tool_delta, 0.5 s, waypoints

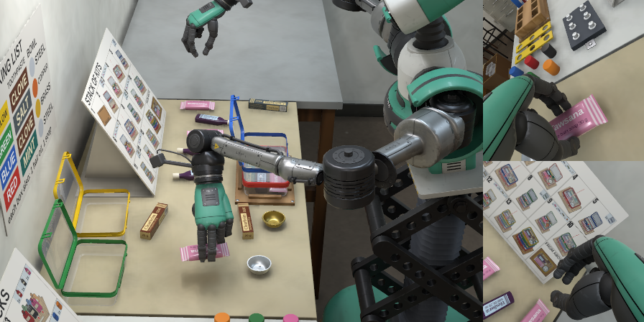R -101 869 1927, -8 100 -2, -94 -8 -34, 15, tips 14 32 124, 23 62 125, 6 62 126, -10 41 66, -21 39 60. L -62 1008 1249, 0 100 1, -16 -1 99, 36, tips 15 -22 124, 24 -73 125, 6 -73 125, -10 -40 60, -21 -39 55. Base. Camera 1075, 1 54 84, 100 -1 0

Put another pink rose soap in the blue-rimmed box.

R500500500500500500499t500500500i500500500m500500500l500500500 L419572469500498557485t501479495i499512498m500511497r500499497l500499497 B500500500
